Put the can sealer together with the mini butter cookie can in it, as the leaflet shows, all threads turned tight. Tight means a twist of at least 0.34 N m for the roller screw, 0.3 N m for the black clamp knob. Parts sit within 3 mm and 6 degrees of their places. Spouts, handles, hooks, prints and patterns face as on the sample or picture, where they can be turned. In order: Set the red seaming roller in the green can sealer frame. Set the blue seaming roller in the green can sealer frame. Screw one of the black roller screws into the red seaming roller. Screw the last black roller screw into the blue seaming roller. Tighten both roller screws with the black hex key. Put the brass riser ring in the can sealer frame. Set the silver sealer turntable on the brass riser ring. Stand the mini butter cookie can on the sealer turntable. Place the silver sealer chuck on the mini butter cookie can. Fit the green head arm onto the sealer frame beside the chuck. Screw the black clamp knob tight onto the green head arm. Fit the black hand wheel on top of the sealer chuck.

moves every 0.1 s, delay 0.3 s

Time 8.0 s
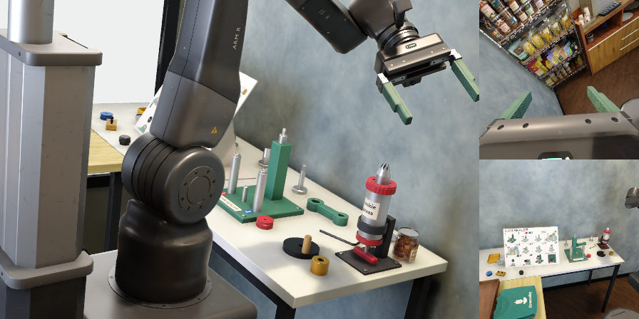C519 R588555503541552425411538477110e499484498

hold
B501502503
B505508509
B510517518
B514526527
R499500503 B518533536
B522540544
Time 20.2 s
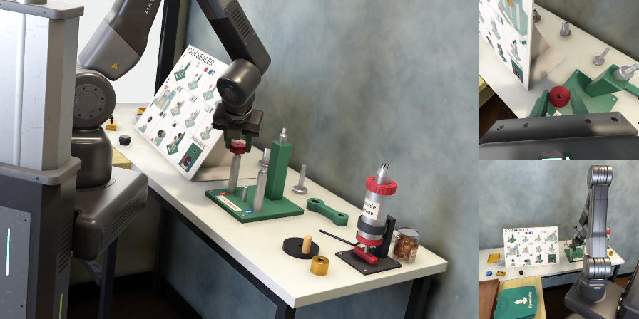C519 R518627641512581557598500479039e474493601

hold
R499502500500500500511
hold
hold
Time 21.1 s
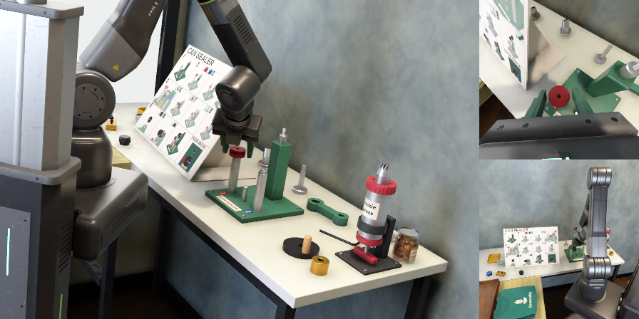C519 R518630641512581558598500479050e477494602

R495472504500499499500
R491462510500497500500
R485457518500494500500
R480457524500492500500
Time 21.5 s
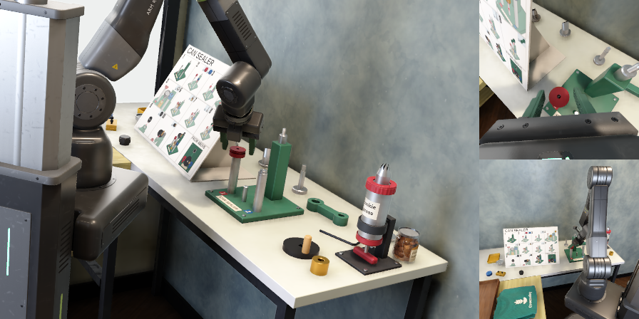C519 R518627641513581558598500479056e474492601

R474464531500491500500
R470474537500491500500
R468490541500491500500
R467504542501491500500
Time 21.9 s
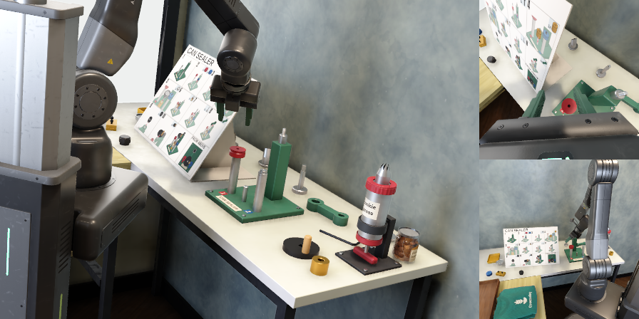C519 R512609648508581558599500486056e455486597

R467513542501491500500
R467517542501491500500
R467518542501492500500
R467518541500492501500
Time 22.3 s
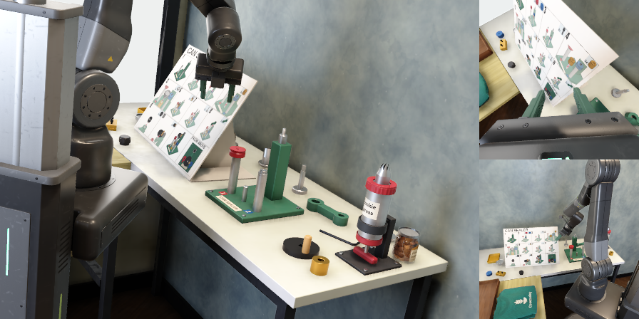C519 R499604666501581559600499500056e447485598

R466518541500492501500
R467518541501492500500
R467518541501491500500
R467518541501491500500
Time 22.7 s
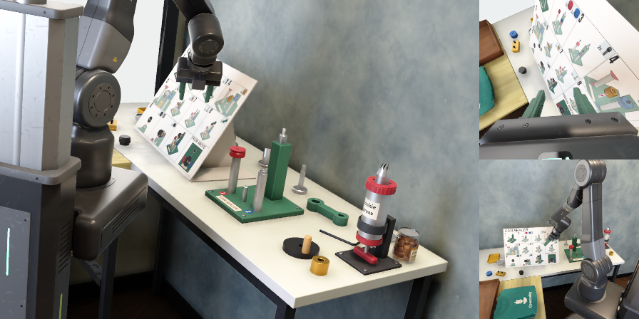C519 R484611684493581558599500513056e449487611

R468518541501492500500
R468518540500492500500
R468518540500492500500
R467517541501492500500
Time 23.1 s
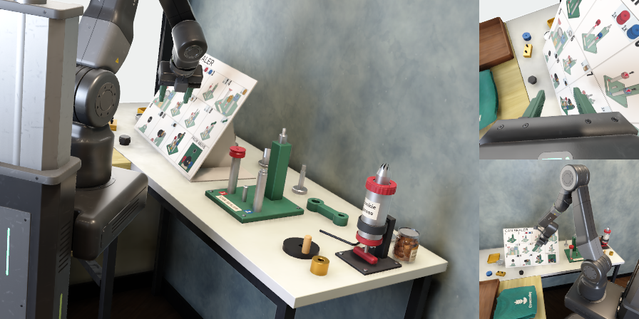C519 R470619702485581557597500525056e449493626

R467517541501492500500
R468517540501492500500
R468517540501492501500
R468517540500492501500
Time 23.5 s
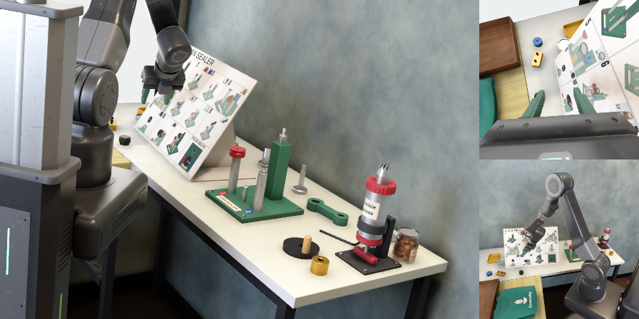C519 R455627720479581555593499537056e446500642

R468517540500492500500
R468516539501492500500
R468516539501492500500
R469516539501492500500
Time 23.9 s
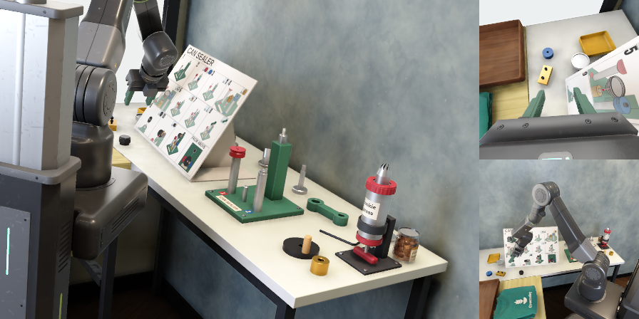C519 R441635738471580552588500548056e441510656

R470516537501492500500
R474514533501493501500
R482509523500496501500
R489504514500497500500
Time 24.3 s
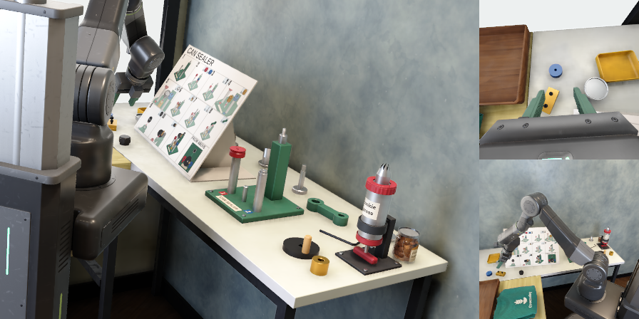C519 R427642756465580549581500558056e434523668

R495501506
hold
hold
hold
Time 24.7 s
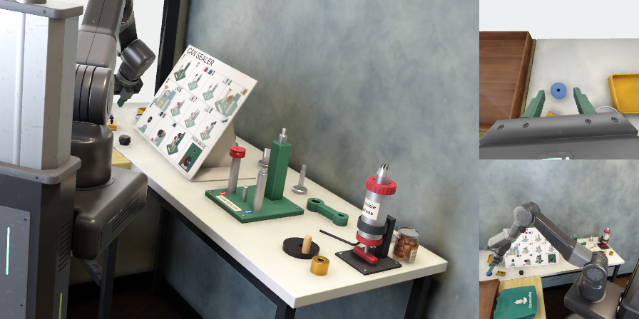C519 R418647767461580545576500565056e430532675

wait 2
R502498498
hold
R501499498
hold
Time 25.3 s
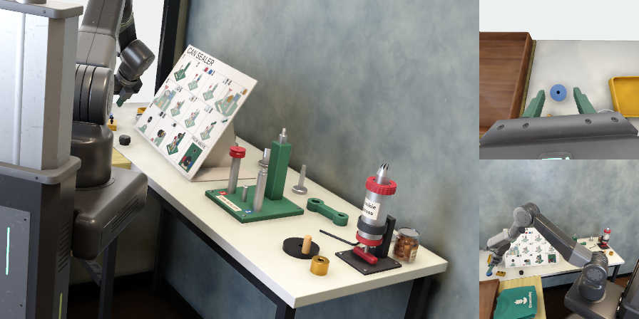C519 R418647768461580546576500565056e430533676

hold
R499502500
R497506502
R495512503
R494515504501500501500
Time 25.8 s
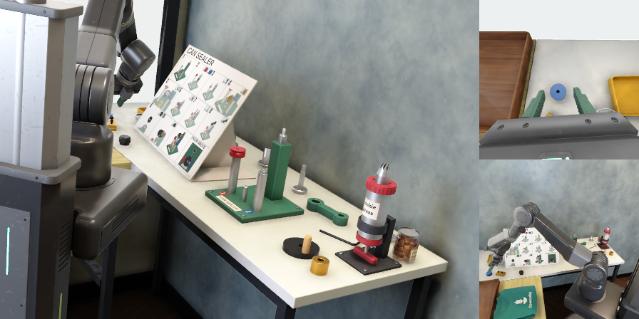C519 R418647767461580546576500565056e430533675

R494514503
R496511502
R498509500
R500507500
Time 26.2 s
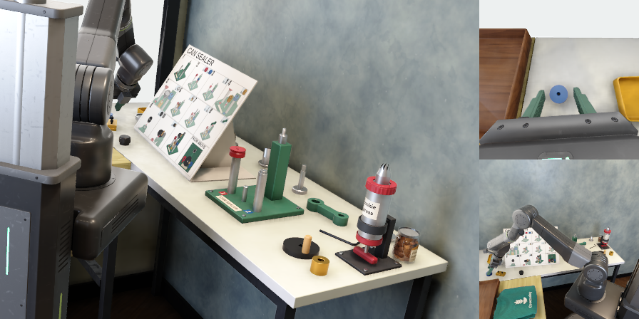C519 R416652769461580546576500565056e429537678

R500503500
hold
hold
hold
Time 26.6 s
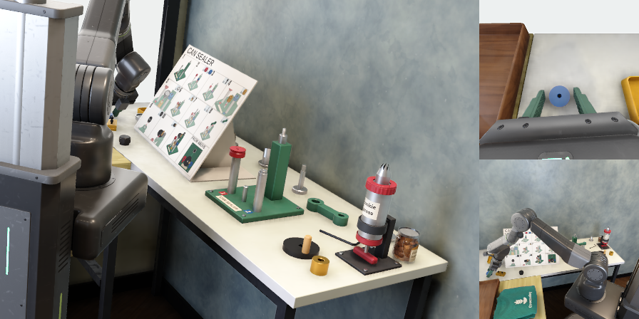C519 R415657770461580546576500565056e428540680

R501499499500500500460
R501499499500500500460
R500499499500500500460
R500499499500500500460
R500499499500500500490
R500499499500500500490
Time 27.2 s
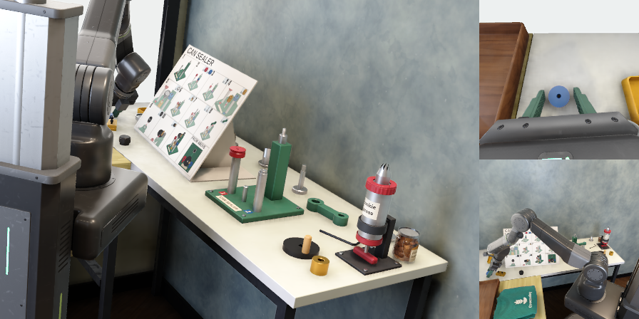C519 R415657770461580546576500565048e429541680

R500496499500500500490
R501490498
R504483493501501500500
R509479483501504500500
R516479471500506500500
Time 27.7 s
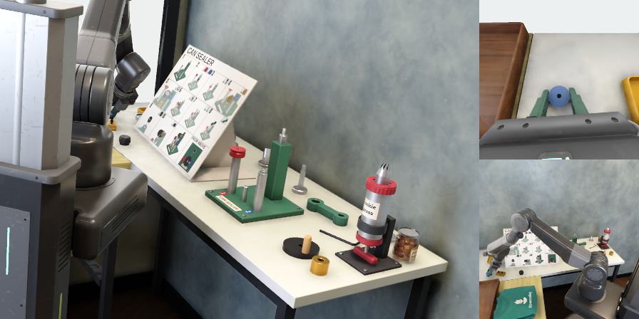C519 R415657770461580546576500565039e428540680

R521480461500508500500
R525482455500510500500
R526483454500510500500
R525483454499510500500
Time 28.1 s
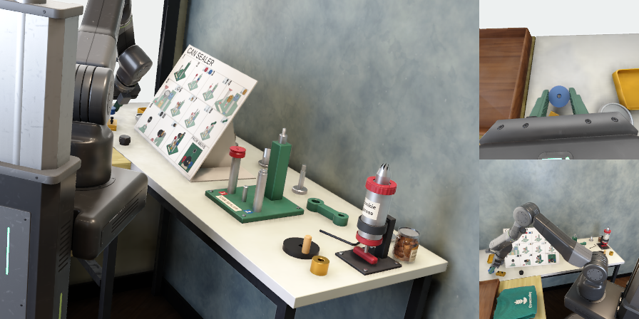C519 R418649763463579548579500561039e430531674

R525482454499510500500
R525482453500510500500
R526483453500510500500
R525483454500510500500
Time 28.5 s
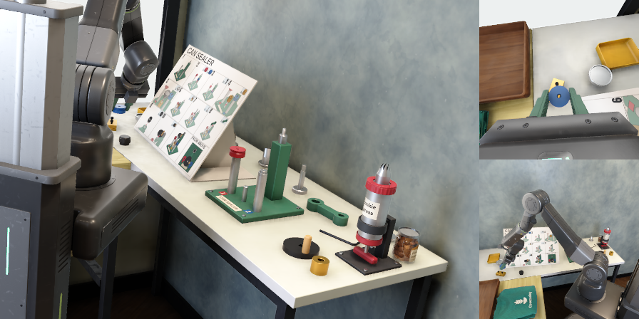C519 R429642744471579553588500548039e435516662

R525483454500510500500
R526484453500510500500
R527485453500510500500
R528486454499511500500
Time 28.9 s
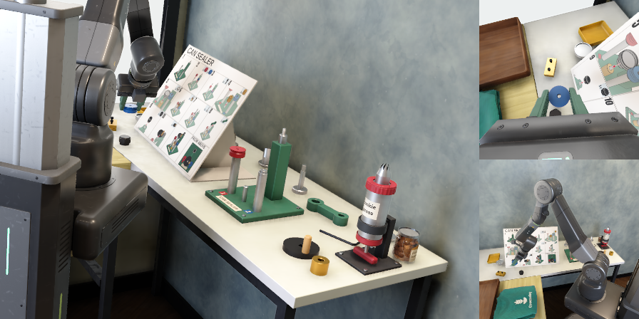C519 R440635724480579557594499534039e440504648

R529487454499511500500
R529489454500510500500
R530490454500510500500
R531491455500510500500
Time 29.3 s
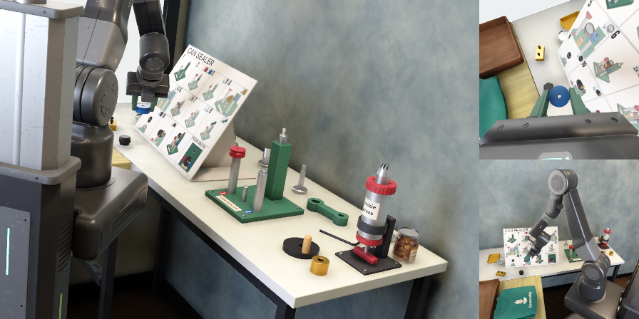C519 R452628703489579560598500519039e444495633

R531492455500511500500
R532493455500511500500
R533494455500510500500
R534495456500510500500
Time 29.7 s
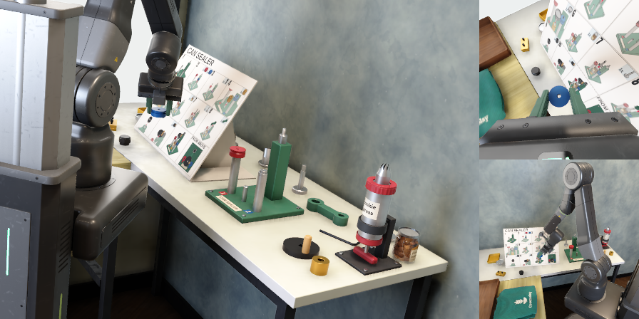C519 R465624684498579561600500503039e448489618

R534497457499511500500
R535498457499511499500
R536499457500511499500
R537500457500510500500
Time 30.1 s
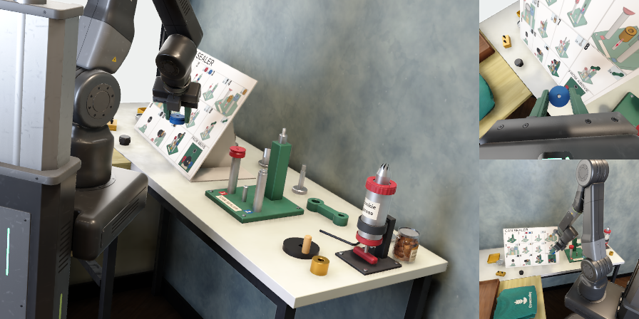C519 R480621664507579561599500488039e450486605

R537501458500510500500
R538502459499511500500
R538503459499511500500
R538504458500510499500
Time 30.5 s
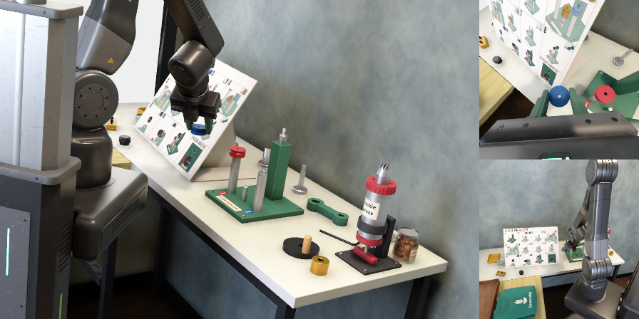C519 R495620645517579559596500472039e454486598

R539504458500510499500
R537504460499510500500
R534503464499509500500
R527502471500507500500
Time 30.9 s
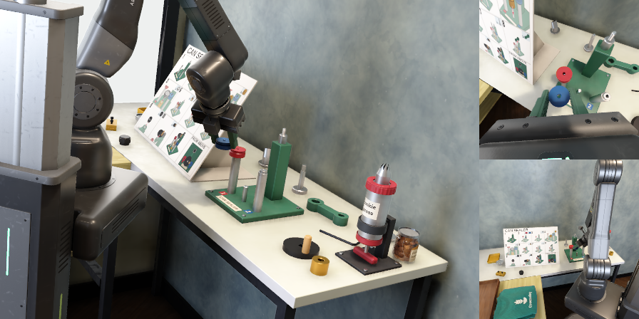C519 R511622627526579555590500457039e462487592

R518501480500505500500
R510500489500503499500
hold
hold
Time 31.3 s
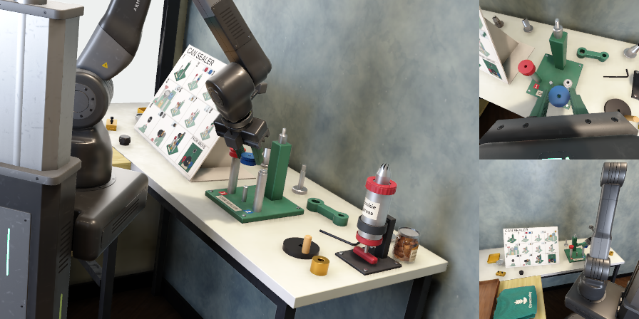C519 R526623611533579551584501446039e470490586

hold
hold
hold
R498500502
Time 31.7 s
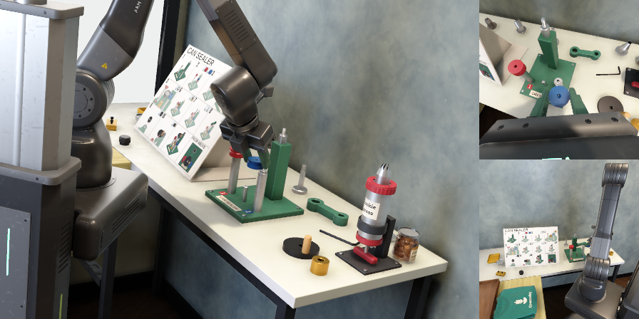C519 R528623609535579551583500444039e471490585

hold
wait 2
R502500505
R506500510
R510501515499500500500
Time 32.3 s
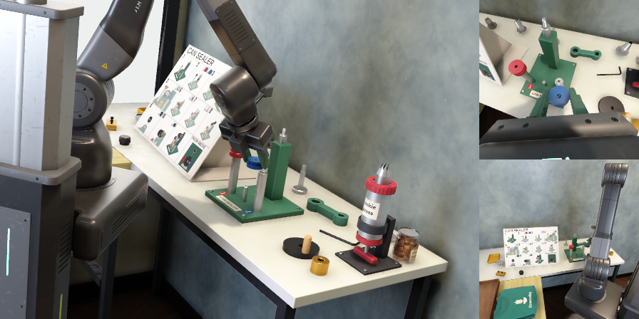C519 R528624609535579551583500444039e472490585

R511502518
R509504515
R505505509
R502506504
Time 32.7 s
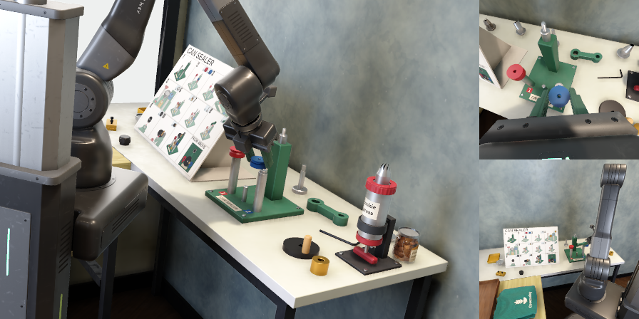C519 R531624613534579550583500444039e473491587

R500507501
R499507500
R499505500
R499503500
